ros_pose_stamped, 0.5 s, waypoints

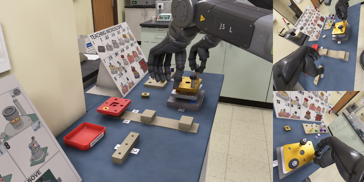R 398 -43 132, 0 0 -100, 68 -74 0, 30, tips 15 25 124, 24 70 125, 6 70 125, -10 40 60, -22 40 55. L 419 299 203, 0 0 -100, -71 71 0, 36, tips 15 -21 124, 21 -72 125, 4 -72 125, -12 -73 122, -27 -75 109. Base. Camera 265 906 439, 36 -85 -40, -92 -38 -2
right_pose: {position: {x: 0.3980, y: -0.0433, z: 0.1316}, orientation: {x: 0.932, y: 0.362, z: -0.002, w: 0.001}}
right_gripper: {position: 0.0303}
right_thumb: {thumb_x: 0.0146, thumb_y: 0.0247, thumb_z: 0.1240}
right_index: {index_x: 0.0238, index_y: 0.0697, index_z: 0.1252}
right_middle: {middle_x: 0.0065, middle_y: 0.0701, middle_z: 0.1254}
right_ring: {ring_x: -0.0099, ring_y: 0.0403, ring_z: 0.0601}
right_little: {little_x: -0.0217, little_y: 0.0399, little_z: 0.0551}
left_pose: {position: {x: 0.4190, y: 0.2993, z: 0.2027}, orientation: {x: 0.382, y: -0.924, z: 0.001, w: 0.000}}
left_gripper: {position: 0.0360}
left_thumb: {thumb_x: 0.0153, thumb_y: -0.0211, thumb_z: 0.1243}
left_index: {index_x: 0.0210, index_y: -0.0720, index_z: 0.1252}
left_middle: {middle_x: 0.0039, middle_y: -0.0723, middle_z: 0.1251}
left_ring: {ring_x: -0.0123, ring_y: -0.0726, ring_z: 0.1215}
left_little: {little_x: -0.0273, little_y: -0.0748, little_z: 0.1094}
base: {forward: 0.0000, left: 0.0000, turn_left: 0.000}

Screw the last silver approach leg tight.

right_pose: {position: {x: 0.3957, y: -0.0444, z: 0.1310}, orientation: {x: 0.630, y: 0.777, z: -0.002, w: 0.000}}
right_gripper: {position: 0.0297}
right_thumb: {thumb_x: 0.0149, thumb_y: 0.0248, thumb_z: 0.1240}
right_index: {index_x: 0.0241, index_y: 0.0697, index_z: 0.1251}
right_middle: {middle_x: 0.0065, middle_y: 0.0691, middle_z: 0.1257}
right_ring: {ring_x: -0.0099, ring_y: 0.0403, ring_z: 0.0658}
right_little: {little_x: -0.0218, little_y: 0.0399, little_z: 0.0580}
left_pose: {position: {x: 0.4190, y: 0.2989, z: 0.2023}, orientation: {x: 0.382, y: -0.924, z: 0.001, w: 0.000}}
left_gripper: {position: 0.0358}
left_thumb: {thumb_x: 0.0153, thumb_y: -0.0213, thumb_z: 0.1243}
left_index: {index_x: 0.0209, index_y: -0.0716, index_z: 0.1253}
left_middle: {middle_x: 0.0040, middle_y: -0.0716, middle_z: 0.1251}
left_ring: {ring_x: -0.0123, ring_y: -0.0727, ring_z: 0.1216}
left_little: {little_x: -0.0272, little_y: -0.0747, little_z: 0.1093}
base: {forward: 0.0001, left: -0.0002, turn_left: 0.000}
